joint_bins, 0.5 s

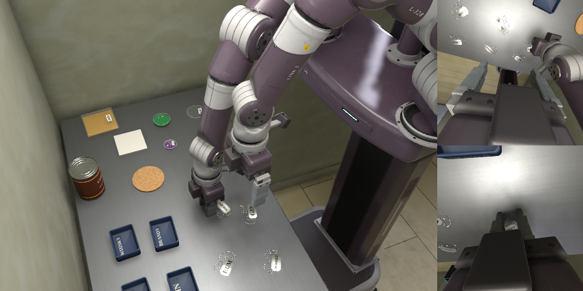R joints -21 59 43 60 0 18 23, 441 -46 832, 1 0 -100, -3 -100 0, 29. L joints -19 28 19 106 0 26 19, 408 72 1054, 0 0 -100, 0 -100 0, 94. Torso joints 861. Camera 712 522 1764, -31 -59 -74, -89 46 1

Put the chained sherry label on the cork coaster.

128 128 128 128 128 129 128 15 128 128 128 128 128 128 128 255 128
